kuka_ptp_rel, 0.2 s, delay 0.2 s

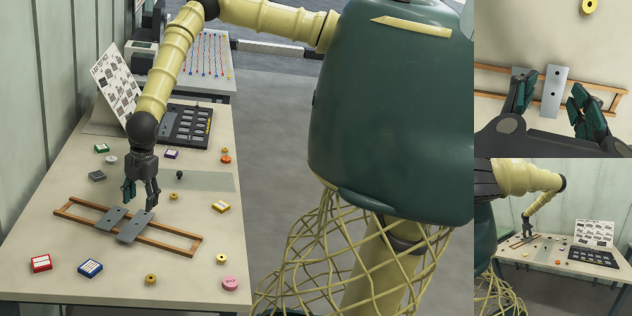R joints 97 4 55 97 -86 -55 11, 625 167 83, 0 0 -100, -98 19 0, 63. Torso joints 841. Base. Camera 232 1157 835, 12 -87 -48, -97 -20 13

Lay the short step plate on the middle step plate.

PTP_REL {A1 -0.01, A2 -0.26, A3 0.07, A4 -0.15, A5 0.04, A6 0.10, A7 -0.67}
